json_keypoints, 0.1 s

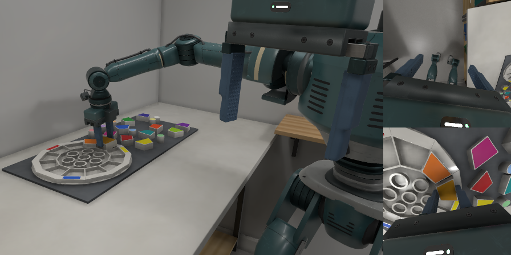R 294 -665 832, -12 -5 -99, -92 -38 13, 41. L 478 51 1126, 0 0 -100, 0 -100 0, 110. Base. Camera 734 198 1215, -66 -68 -32, -73 67 7
{"right": {"points": [309.1, -658.8, 951.4, 322.2, -653.6, 828.3, 266.2, -676.7, 836.6]}, "left": {"points": [477.8, 51.1, 1246.3, 477.7, -13.9, 1126.3, 477.8, 116.1, 1126.2]}, "base": [0.0, 0.0, 0.000]}

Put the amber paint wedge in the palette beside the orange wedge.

{"right": {"points": [298.1, -662.8, 946.4, 317.7, -654.8, 825.5, 270.1, -674.4, 827.5]}, "left": {"points": [477.7, 51.2, 1246.3, 477.6, -13.8, 1126.3, 477.7, 116.2, 1126.3]}, "base": [0.0, 0.1, 0.000]}
